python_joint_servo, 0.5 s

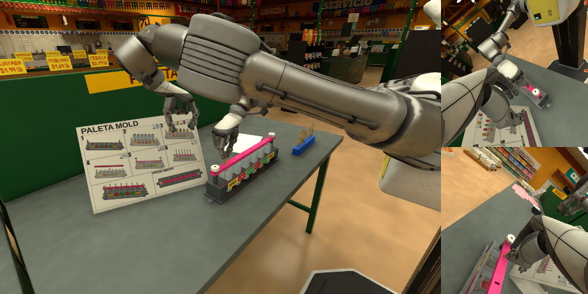R joints 76 18 -61 96 75 -59 3, 573 219 958, 2 11 -99, 7 99 11, 0, tips 17 39 134, 17 60 135, 7 48 68, -11 47 60. L joints 100 70 -89 73 146 -90 -84, 641 345 1086, 0 0 -100, 29 96 0, 41, tips 14 -22 134, 25 -79 136, 7 -80 135, -11 -43 71. Torso joints 663. Base. Camera 122 742 1328, 60 -67 -44, -75 -67 -1
right.servo_j([1.326, 0.308, -1.063, 1.669, 1.306, -1.027, 0.048])
right.gripper.move(0.000)
right.move_thumb(0.017, 0.039, 0.134)
right.move_index(0.017, 0.060, 0.135)
right.move_middle(0.007, 0.048, 0.068)
right.move_ring(-0.011, 0.047, 0.060)
left.servo_j([1.744, 1.219, -1.560, 1.272, 2.544, -1.563, -1.458])
left.gripper.move(0.041)
left.move_thumb(0.014, -0.022, 0.134)
left.move_index(0.025, -0.079, 0.136)
left.move_middle(0.007, -0.080, 0.135)
left.move_ring(-0.011, -0.043, 0.071)
torso.move(0.663)
base.move(0.000, 0.000, 0.000)

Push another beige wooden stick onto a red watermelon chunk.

right.servo_j([1.377, 0.362, -1.029, 1.717, 1.369, -1.059, 0.071])
right.gripper.move(0.011)
right.move_thumb(0.016, 0.031, 0.134)
right.move_index(0.017, 0.069, 0.135)
right.move_middle(0.007, 0.047, 0.080)
right.move_ring(-0.011, 0.044, 0.070)
left.servo_j([1.747, 1.218, -1.559, 1.271, 2.545, -1.566, -1.455])
left.move_thumb(0.014, -0.023, 0.134)
left.move_index(0.025, -0.080, 0.135)
torso.move(0.661)
